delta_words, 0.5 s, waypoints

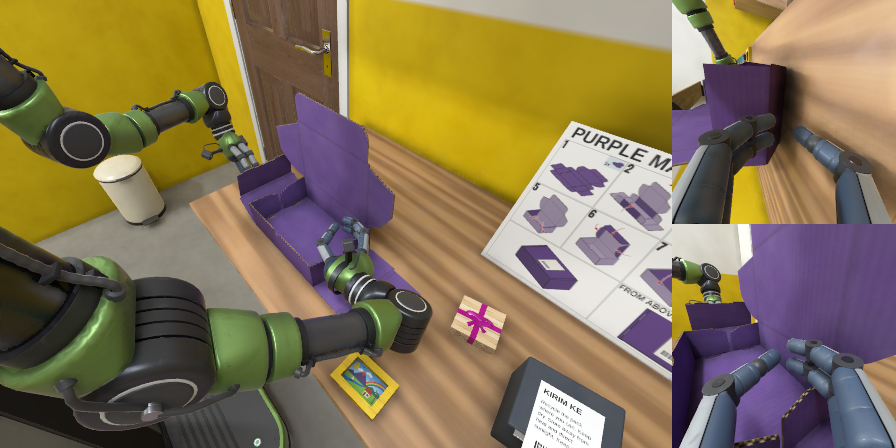R -3 468 449, -11 1 99, 99 -10 11, 5, tips 0 -12 144, 12 12 146, -12 9 145. L -237 502 676, 58 40 -71, -25 92 31, 19, tips 0 19 145, 12 -18 147, -12 -18 147. Base. Camera 1371, -2 71 70, 100 3 0

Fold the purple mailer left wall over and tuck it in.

R left 21 down 6 away 5 tipaway 0 open 6t500498501i500501501m500504501 L left 1 tipaway 0 open 1t500500500i500500500m500500500 B500500499
